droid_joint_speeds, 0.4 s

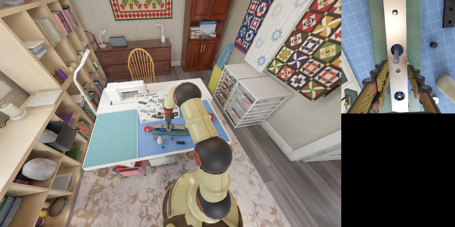R joints -2 29 36 81 0 34 112, 633 20 88, 0 0 -100, -94 34 0, 37. Torso joints 255. Camera 54 171 988, 61 -18 -77, -28 -96 0

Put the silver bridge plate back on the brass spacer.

[0.00, 0.03, 0.01, -0.02, 0.00, -0.03, 0.00, 0.79, 0.000]
